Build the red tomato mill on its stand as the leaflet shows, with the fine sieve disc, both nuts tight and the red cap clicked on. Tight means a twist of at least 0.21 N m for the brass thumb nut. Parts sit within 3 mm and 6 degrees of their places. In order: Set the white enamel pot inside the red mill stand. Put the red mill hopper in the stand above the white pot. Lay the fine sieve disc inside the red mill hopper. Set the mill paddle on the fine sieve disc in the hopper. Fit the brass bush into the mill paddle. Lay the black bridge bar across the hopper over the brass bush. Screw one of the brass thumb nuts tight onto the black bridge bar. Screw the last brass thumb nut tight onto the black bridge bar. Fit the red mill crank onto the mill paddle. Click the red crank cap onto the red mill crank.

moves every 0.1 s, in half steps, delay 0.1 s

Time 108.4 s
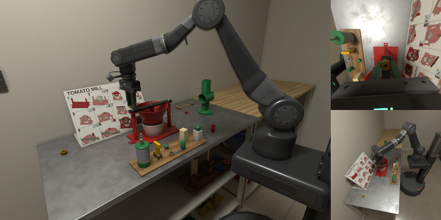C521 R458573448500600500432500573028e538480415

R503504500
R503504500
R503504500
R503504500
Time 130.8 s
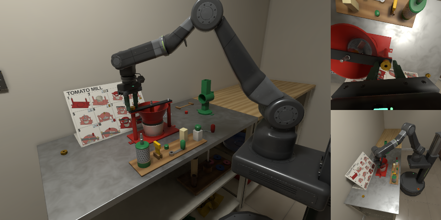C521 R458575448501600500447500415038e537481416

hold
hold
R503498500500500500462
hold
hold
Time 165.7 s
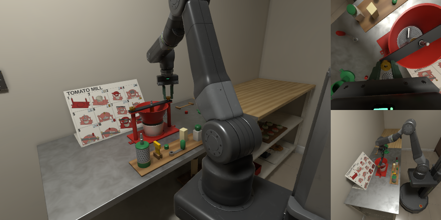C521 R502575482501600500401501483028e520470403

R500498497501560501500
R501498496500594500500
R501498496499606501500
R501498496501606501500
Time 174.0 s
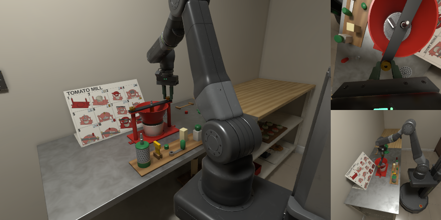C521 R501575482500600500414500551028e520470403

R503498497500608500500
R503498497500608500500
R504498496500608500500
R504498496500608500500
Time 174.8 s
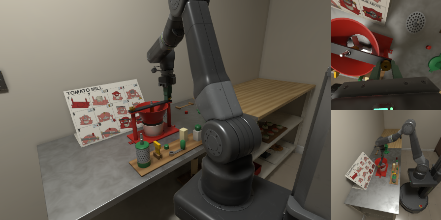C521 R501575482500600500558500582028e520470404

R504498493500608500500
R503498491499608501500
R503498491499608501500
R501498493499608501500
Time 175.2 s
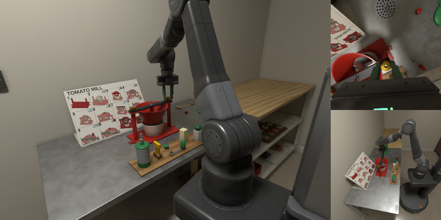C521 R502575482500600500599500513028e520470403

R501498493499608501500
R501498493499608501500
R500498492500608503500
R500498492500606503500
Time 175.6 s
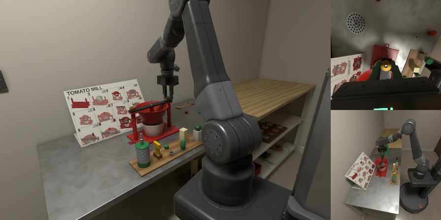C521 R502575482500600500577500436028e520470403

R498498493499606501500
R498498493499608501500
R500498494501608501500
R500498494501608501500
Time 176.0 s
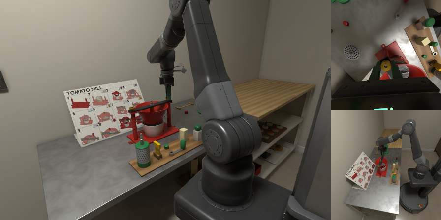C521 R502575482500600500505500400028e520470403

R498498496501608501500
R498498496500604500500
R498498496500570500500
R498498496501528501500
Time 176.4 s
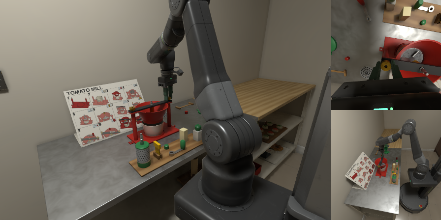C521 R502575482501600500431501427028e520470403

hold
hold
R500498497500500500510
hold
hold
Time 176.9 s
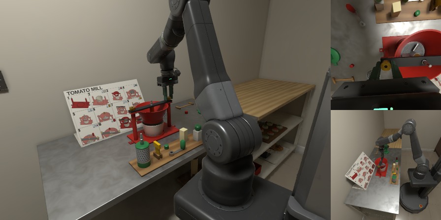C521 R502575482501600500422501437028e520470403

hold
R500498497500482500500
R500498497500440500500
R500498497500406500500
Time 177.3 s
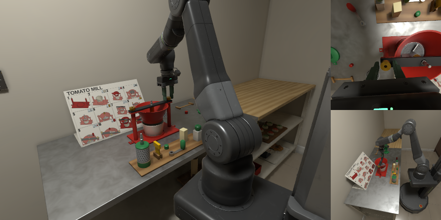C521 R502575482501600500426500433038e520470403

R500498497500394500500
R503498497500392500500
R503500497500392500500
R500498497500392500500
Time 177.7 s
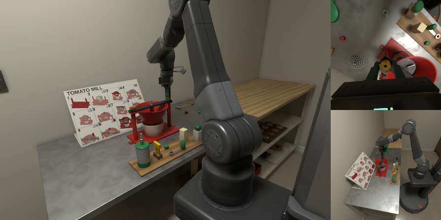C521 R502575482500600500493500400038e520470403

R500498497500392500500
R500498497500392500500
R500498497500394500500
R500498497500394500500
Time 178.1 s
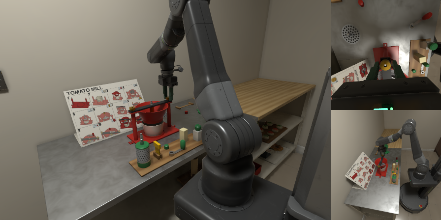C521 R502575482500600500569500427038e520470403

R501498499500392500500
R501498499501392499500
R500498497501392499500
R501498496500392500500
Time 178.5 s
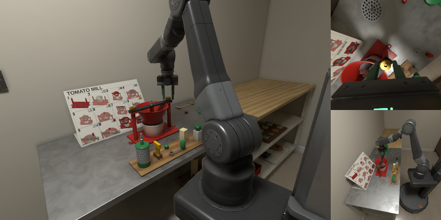C521 R502575482500600500600500500038e520470403

R501498496500392500500
R500500497500394500500
R500498497500394500500
R501498499500392500500
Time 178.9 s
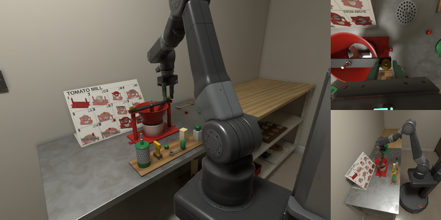C521 R502575482500600500568501574038e520470403

R501498499501392499500
R500498497501392499500
R501498496500392500500
R501498496500392500500
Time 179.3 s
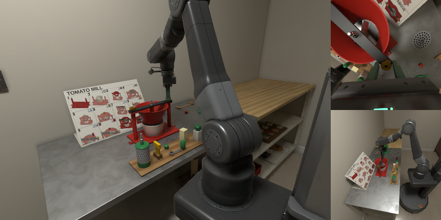C521 R502575482500600500492500600038e520470404

R500498497500392500500
R500498497500394500500
R501500499500394500500
R501500499501392499500
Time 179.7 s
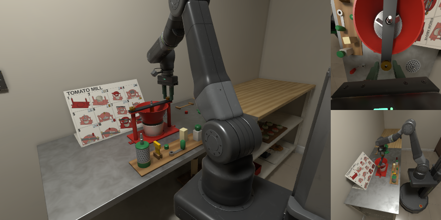C521 R502575482500600499422501562038e520470404

R500498497503392500500
R501496496500410500500
R503498497500452500500
hold
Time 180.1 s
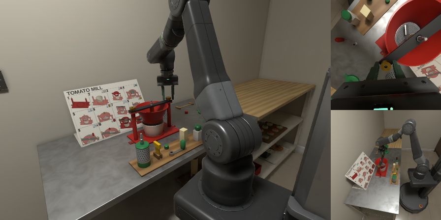C521 R502575481501600500401501490038e520470403

R500498497500498500500
hold
hold
R500498497500502500462
hold
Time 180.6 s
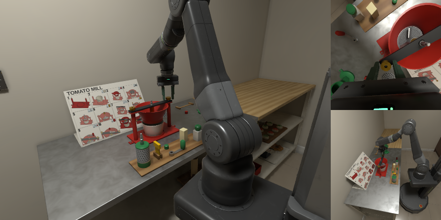C521 R502575482501600500401501483038e520470403

hold
hold
hold
hold
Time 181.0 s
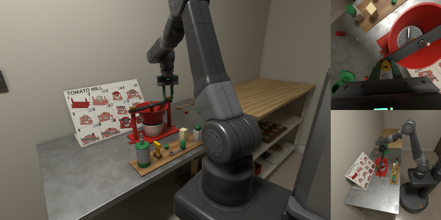C521 R502575482501600500401501484028e520470403

R501498499501516501500
R500500497501558501500
R500500497500594500500
R501500499500606500500
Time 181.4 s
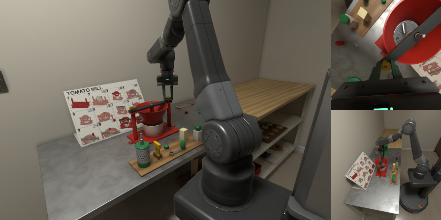C521 R502575482501600500401501514028e520470403

R503500497500608500500
R503500497501608501500
R503500497501608501500
R503500497500608500500
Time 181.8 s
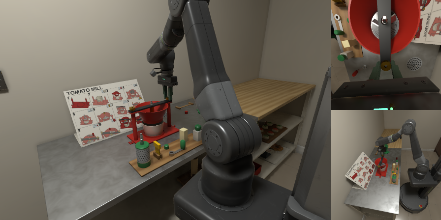C521 R501575482500600500442500582028e520470404

R504500496500608500500
R504500496500608500500
R504500496500608500500
R503500494500608500500
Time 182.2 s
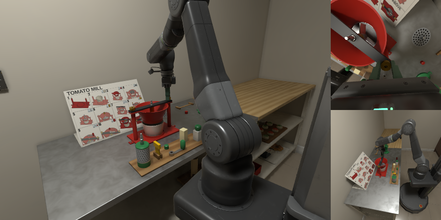C521 R501575482500600500521500598028e520470404

R503500494501606501500
R504500493500606500500
R504500493499608501500
R504500493499608501500
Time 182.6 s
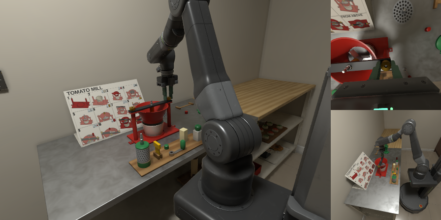C521 R501575482500600501586500552028e520470403

R503500491499608501500
R503500491499608501500
R501500493499608501500
R501500493499608501500
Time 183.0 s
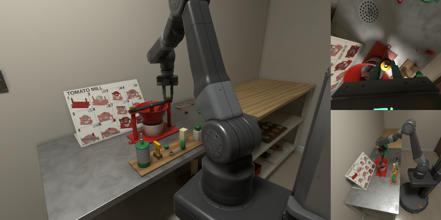C521 R502575482500600501596500472028e520470403

R500500492499608501500
R500500492500608503500
R498500493500608503500
R498500493500608503500
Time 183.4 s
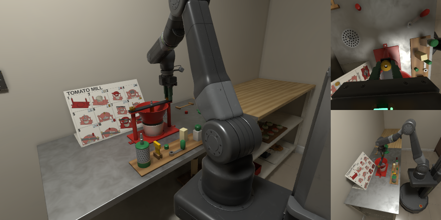C521 R502575482501600501545500410028e520470403

R500500494500606503500
R500500494500606503500
R498500496500608503500
R498500496500608500500
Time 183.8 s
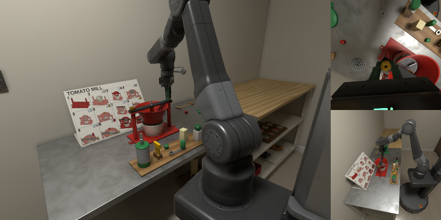C521 R502575482500600500465500406028e520470403

R498500496500590500500
R498500496500548500500
R500500497500514500500
hold
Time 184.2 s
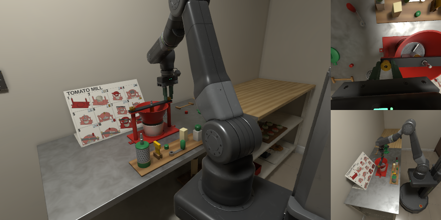C521 R502576482501600500423501436028e520470404

hold
R500500497500500500510
hold
hold
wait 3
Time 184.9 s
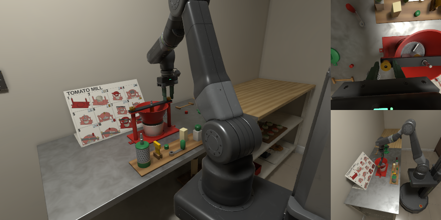C521 R502576482501600500423501437038e520470404

R500496497501484501500
R500496497501442501500
R501498496500408500500
R500498497500396500500
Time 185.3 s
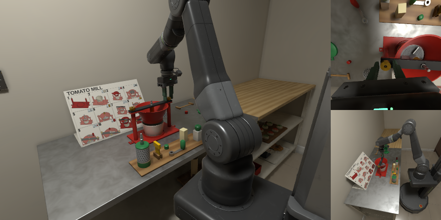C521 R502576482500600500437500422038e520470403

R501498499500394500500
R501498499500394500500
R500498497501396499500
R500498497501396499500
